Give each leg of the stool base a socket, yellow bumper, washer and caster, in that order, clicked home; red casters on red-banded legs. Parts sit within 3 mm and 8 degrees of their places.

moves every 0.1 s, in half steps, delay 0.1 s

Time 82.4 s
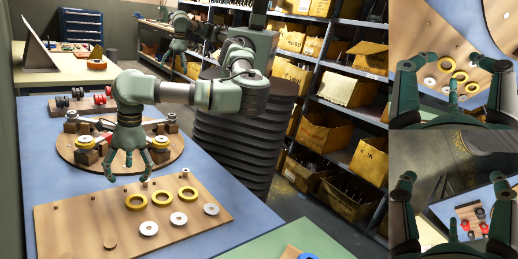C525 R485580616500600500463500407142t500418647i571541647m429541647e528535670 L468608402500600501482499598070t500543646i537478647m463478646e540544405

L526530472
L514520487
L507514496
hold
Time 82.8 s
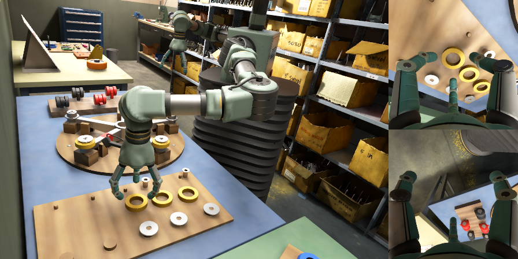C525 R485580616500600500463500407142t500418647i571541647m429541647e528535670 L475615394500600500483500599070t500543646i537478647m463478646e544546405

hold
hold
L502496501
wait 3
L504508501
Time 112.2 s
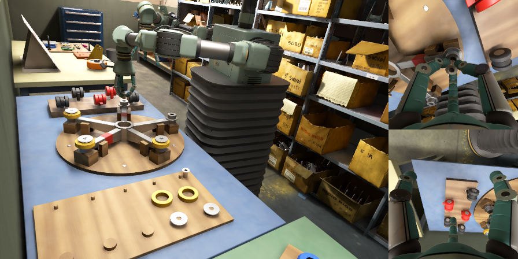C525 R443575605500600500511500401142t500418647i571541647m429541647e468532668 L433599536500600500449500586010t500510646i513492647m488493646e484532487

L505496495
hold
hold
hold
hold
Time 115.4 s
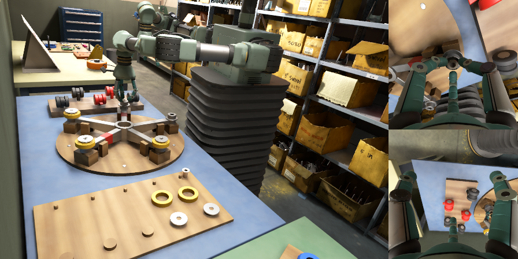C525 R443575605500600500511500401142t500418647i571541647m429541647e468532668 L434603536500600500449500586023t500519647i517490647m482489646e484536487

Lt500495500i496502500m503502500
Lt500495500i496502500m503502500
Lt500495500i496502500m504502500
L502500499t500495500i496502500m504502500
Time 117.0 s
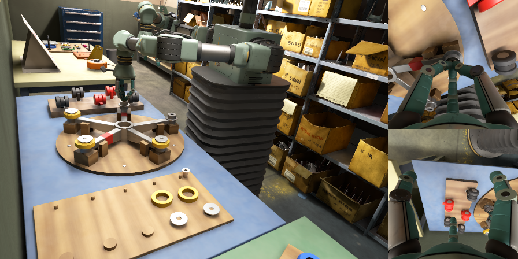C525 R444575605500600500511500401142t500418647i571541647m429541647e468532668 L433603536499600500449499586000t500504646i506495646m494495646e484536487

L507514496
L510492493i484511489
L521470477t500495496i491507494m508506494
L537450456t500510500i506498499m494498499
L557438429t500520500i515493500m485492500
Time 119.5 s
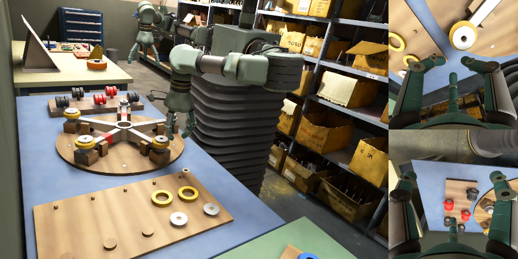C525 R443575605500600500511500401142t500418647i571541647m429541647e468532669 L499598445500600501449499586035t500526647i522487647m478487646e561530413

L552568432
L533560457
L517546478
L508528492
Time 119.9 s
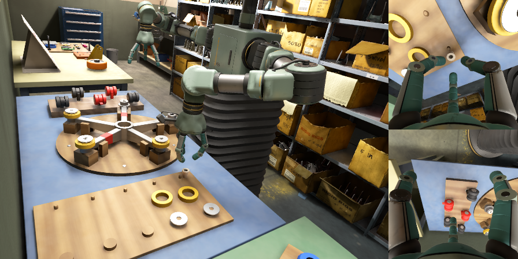C525 R444575605500600500511500401142t500418647i571541647m429541647e468532669 L507607433500600501449499586035t500526647i522487647m478487646e574535412

L504516499
hold
L502502501
hold
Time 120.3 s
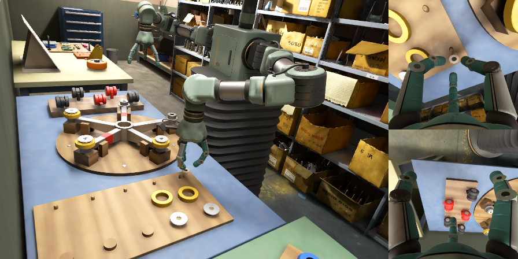C525 R443575605500600500511500401142t500418647i571541647m429541647e468532668 L509613431500600500449500586035t500526647i522487647m478487646e574537412

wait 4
L501498502
L499498504
hold
hold
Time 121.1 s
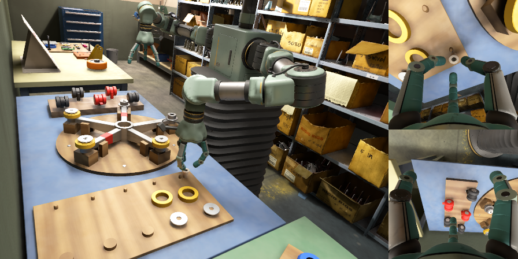C525 R443575605500600500511500401142t500418647i571541647m429541647e468532668 L509613431500600500449500586035t500526647i522487647m478487646e574537412

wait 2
L501508502
L501520504
L501534504
L501538502t500495500i497502500m503502500
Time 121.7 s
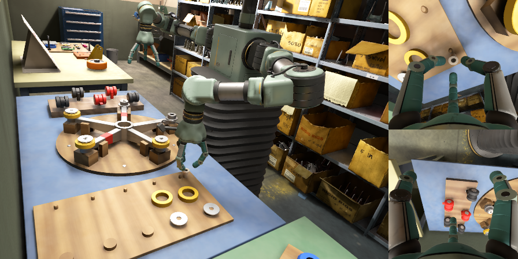C525 R444575605500600500511500401142t500418647i571541647m429541647e468532668 L508614432500600500448500586035t500526647i522487647m478487646e574538412

L502534501t500494500i496503500m504502500
L502526501t500494499m504502500
L502514501t500494500i496502500m504502500
Lt500494500i496502500m504502500
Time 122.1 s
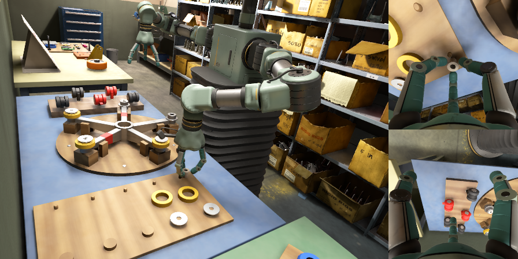C525 R443575605500600500511500401142t500418647i571541647m429541647e468532668 L508620432500600500448500586028t500521647i520489647m480489646e572540412

Lt500495500i496502500m504502500
Lt500494500i496503500m504503500
Lt500495500i495503500m504503500
L501494502t500495500i495503500m504503500
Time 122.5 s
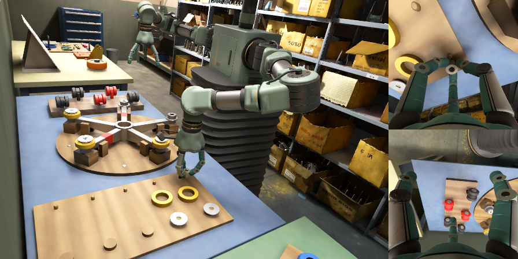C525 R443575605500600500511500401142t500418647i571541647m429541647e468532668 L508621432500600500449500586016t500514647i515492647m485491647e572540412

L501476502t500497498i496502498m504502498
L500454506t500493496i490505494m510505494
L495422524t500488493i484509490m516509490
L491404547t500488493i484509490m516509490
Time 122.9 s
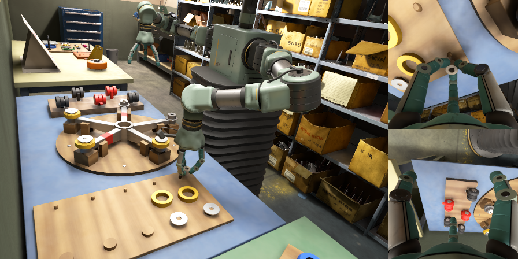C525 R443575605500600500511500401142t500418647i571541647m429541647e468532668 L508620432500600500449500586012t500511647i513492647m486492647e573539412

L484400581
L477408606
L474426624t500490495e410468510
L471438633i484507491m516508491e394468516
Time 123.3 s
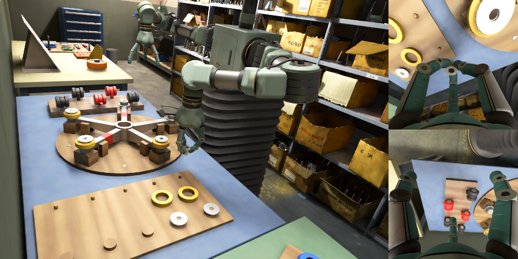C525 R444575605500600500511500401142t500418647i571541647m429541647e468532668 L506604443500600500449500586009t500509645i512494646m487493646e569534412

L472454639
L470462643
L470472643
L470476645
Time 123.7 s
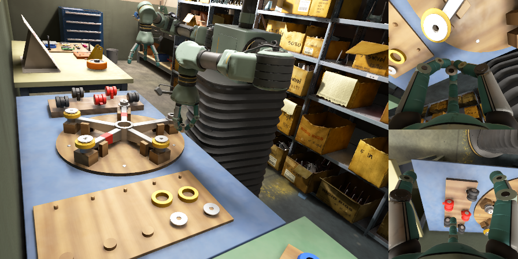C525 R443575605500600500511500401142t500418647i571541647m429541647e468532669 L500595465500600500449500586009t500510646i512494646m487493646e550530416

L470484645
L469490647
L470500645
L471508641
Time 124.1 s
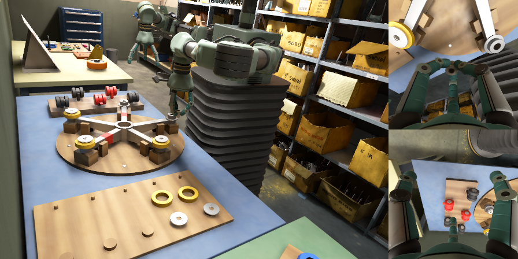C525 R443575605500600500511500401142t500418647i571541647m429541647e468532669 L495592488500600500449500586009t500510646i512494646m487493646e527529426

L476520624
L480526600
L489530563
L495528532
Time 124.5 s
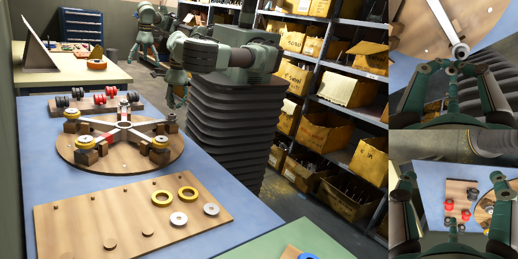C525 R443575605500600500511500401142t500418647i571541647m429541647e468532669 L490595510501600500449501586009t500510646i512494646m487493646e507532442

hold
hold
L502502499
Li483506491m517508490
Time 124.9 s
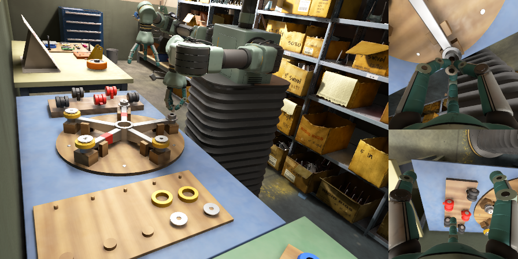C525 R443575605500600500511500401142t500418647i571541647m429541647e468532668 L489599514500600500448500586009t500510646i512494646m487493646e504535445

hold
hold
hold
hold
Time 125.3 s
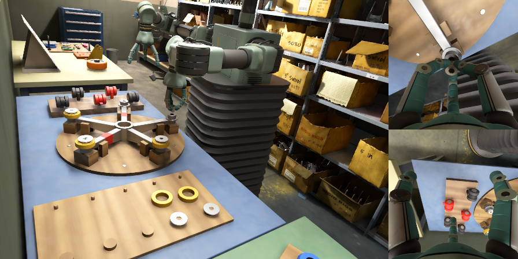C525 R443575605500600500510500401142t500418647i571541647m429541647e468532669 L489599514500600500449500586009t500509646i512493646m487493646e504535445

L504498495
hold
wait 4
L501504498
L501508498
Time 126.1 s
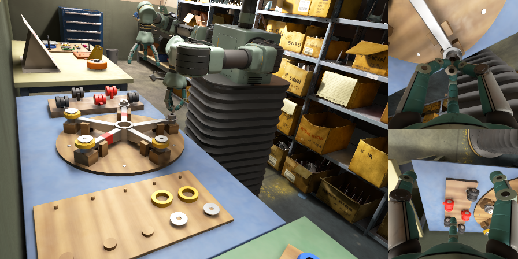C525 R443575605500600500511500401142t500418647i571541647m429541647e468532669 L489599513500600500449500586009t500509646i512493646m487493646e504535445

L501512498
L502512501
L502512501
L502512501t500491495m517507490
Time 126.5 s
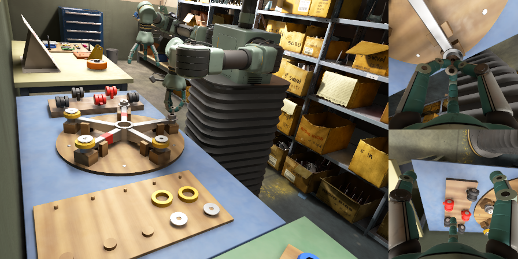C525 R443575605500600500511500401142t500418647i571541647m429541647e468532669 L489601513500600500449500586009t500509646i512493646m487493646e504536445

L502510499
hold
hold
hold
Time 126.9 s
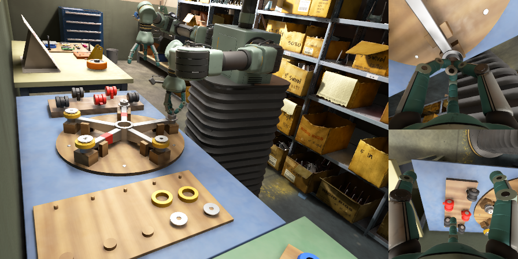C525 R443575605500600500511500401142t500418647i571541647m429541647e468532669 L489603513500600500449500586009t500509645i512493646m487492646e504538445

hold
Lt500496498i491503496m509504496
Lt500499500i499500500m501500500
Lt500501500i501499500m499499500
Lt500502500i502499500m498499500
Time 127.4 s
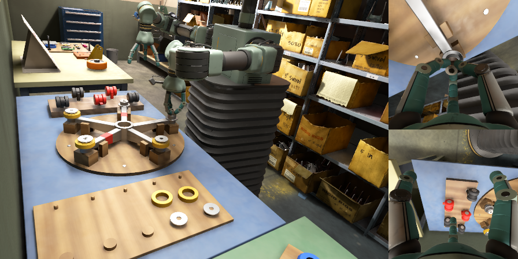C525 R443575605500600500511500401142t500418647i571541647m429541647e468532669 L489603513500600500449500586012t500511646i513493647m486492647e504538445

Lt500504499i503498499m497498499
Lt500510500i507496500m493496500
Lt500510500
Lt500507501i504498501m497498501
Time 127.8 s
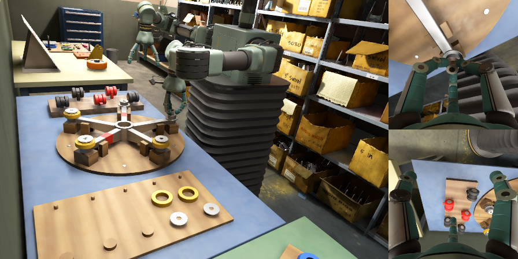C525 R443575605500600500511500401142t500418647i571541647m429541647e468532668 L489603513500600500449500586023t500518646i518490646m481489646e504538445

Lt500503501i501499500
hold
L504496499t500496500i495503500m505503500
L505492495t500495500i496502500
L505490495t500495500i496502500m505503500
